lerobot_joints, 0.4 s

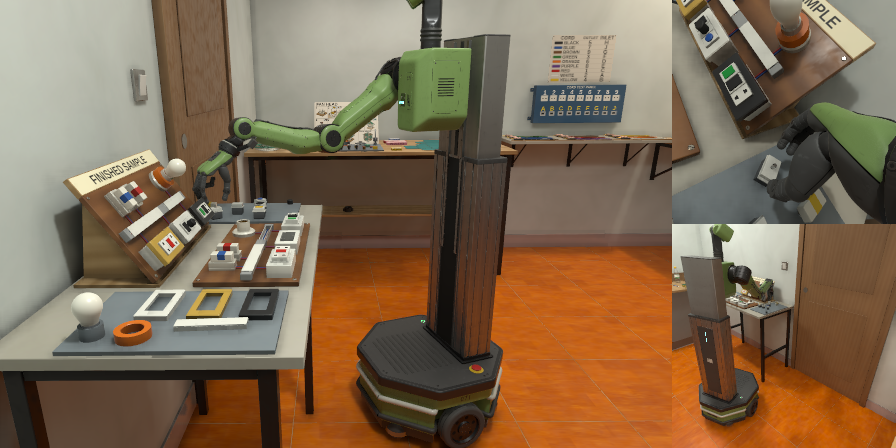R joints 50 -9 54 -69 -9, 725 -49 870, 0 0 -100, 97 24 0, 43, tips 15 18 124, 24 75 125, 6 75 125, -10 40 66. Torso joints 669. Base. Camera 851 1389 1200, -32 -90 -28, -94 33 -1
{"j1.pos": 50.4, "j2.pos": -8.7, "j3.pos": 54.4, "j4.pos": -68.6, "j5.pos": -9.1, "grip.pos": 44, "thumb_x.pos": 15.1, "thumb_y.pos": 17.8, "thumb_z.pos": 124.0, "index_x.pos": 23.6, "index_y.pos": 75.4, "index_z.pos": 125.4, "middle_x.pos": 6.3, "middle_y.pos": 75.3, "middle_z.pos": 125.2, "ring_x.pos": -9.9, "ring_y.pos": 40.0, "ring_z.pos": 65.8, "t1.pos": 669.1, "forward.pos": 0.0, "left.pos": 0.0, "turn_left.pos": 0.0}

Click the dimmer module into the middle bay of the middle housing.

{"j1.pos": 49.7, "j2.pos": -8.7, "j3.pos": 50.9, "j4.pos": -64.1, "j5.pos": -9.2, "grip.pos": 44, "thumb_x.pos": 15.2, "thumb_y.pos": 17.1, "thumb_z.pos": 124.0, "index_x.pos": 23.5, "index_y.pos": 75.6, "index_z.pos": 125.4, "middle_x.pos": 6.3, "middle_y.pos": 75.5, "middle_z.pos": 125.2, "ring_x.pos": -9.9, "ring_y.pos": 39.9, "ring_z.pos": 65.9, "t1.pos": 669.2, "forward.pos": 0.1, "left.pos": 0.0, "turn_left.pos": 0.0}
